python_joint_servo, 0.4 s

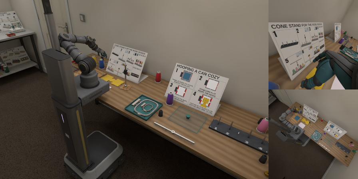R joints -103 56 -74 103 22 48 112, 447 261 982, 38 26 -89, 32 -94 -13, 43, tips 12 1 104, 12 77 105, 5 37 62. Torso joints 590. Base. Camera -694 -1013 1706, 66 51 -55, 62 -79 2
arm.servo_j([-1.796, 0.983, -1.295, 1.796, 0.383, 0.835, 1.953])
arm.gripper.move(0.043)
arm.move_thumb(0.012, 0.001, 0.104)
arm.move_index(0.012, 0.077, 0.105)
arm.move_middle(0.005, 0.037, 0.062)
torso.move(0.590)
base.move(0.000, 0.000, 0.000)

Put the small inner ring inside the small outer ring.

arm.servo_j([-1.796, 0.980, -1.296, 1.800, 0.383, 0.831, 1.951])
arm.move_middle(0.005, 0.036, 0.062)
base.move(0.036, 0.059, 0.000)
